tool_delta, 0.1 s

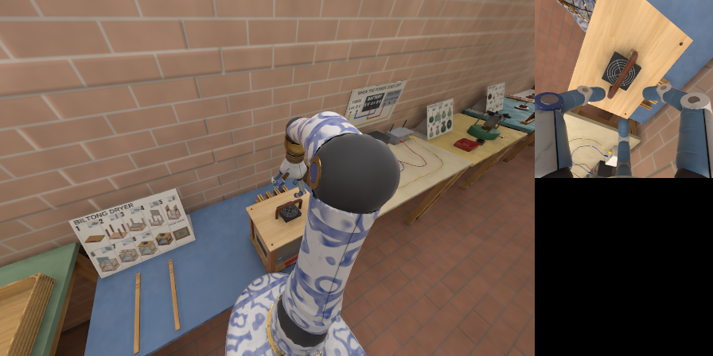R 90 492 483, 0 100 4, -47 -3 88, 58, tips 0 -37 138, 32 19 139, -32 18 139. Base. Camera 1617, 0 67 74, 100 0 0

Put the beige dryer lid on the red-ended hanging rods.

R500500494500500500501t500499501i500500500m500500500 B500500500
